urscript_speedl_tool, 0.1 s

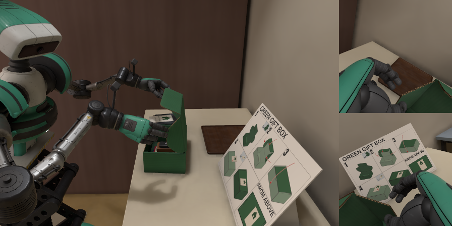R -39 412 820, 63 53 57, 70 -6 -71, 29, tips 15 25 125, 23 69 126, 6 69 125, -10 40 66, -21 39 60. L -22 411 1165, 62 53 -58, -70 5 -71, 30, tips 15 -24 124, 24 -69 125, 6 -69 125, -10 -40 66, -21 -39 60. Base. Camera 626, -1 39 92, 100 1 0

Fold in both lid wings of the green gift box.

speedl(in_tool([0.000, 0.002, 0.062, 0.00, 0.00, 0.00]), a=5) # right
rq_move(201) # right
set_thumb([0.000, 0.031, 0.000]) # right
set_index([0.000, -0.031, 0.000]) # right
set_middle([0.000, -0.026, 0.000]) # right
set_ring([0.000, 0.000, 0.000]) # right
set_little([0.000, 0.000, 0.000]) # right
speedl(in_tool([0.001, -0.001, 0.062, -0.04, 0.00, 0.02]), a=5) # left
rq_move(194) # left
set_thumb([-0.001, -0.026, 0.000]) # left
set_index([0.000, 0.028, -0.002]) # left
set_middle([0.000, 0.021, 0.000]) # left
set_ring([0.000, 0.000, 0.000]) # left
set_little([0.000, 0.000, 0.000]) # left
set_base([0.000, 0.000, 0.00])
